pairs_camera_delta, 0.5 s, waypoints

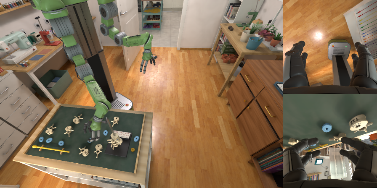R -350 285 859, -47 83 31, 60 56 -57, 53, tips 18 -34 134, 18 34 134, -18 34 133, -18 -34 133. L 58 -236 1125, 6 69 72, -63 59 -51, 126, tips 18 74 147, 18 -74 147, -18 -74 147, -18 74 147. Base. Camera 877, -6 -69 -72

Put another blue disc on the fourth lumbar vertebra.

R: position x=-29 y=+37 z=+26 rotation rx=+0.3 ry=+3.2 rz=+2.7 grip=-1 thumb thumb_x=+0 thumb_y=+0 thumb_z=+0 index index_x=+0 index_y=+0 index_z=+1 middle middle_x=+0 middle_y=+0 middle_z=+0 ring ring_x=+0 ring_y=+0 ring_z=+0 | L: position x=-1 y=+0 z=+0 | base forward=+0 left=+0 turn_left=+0.0
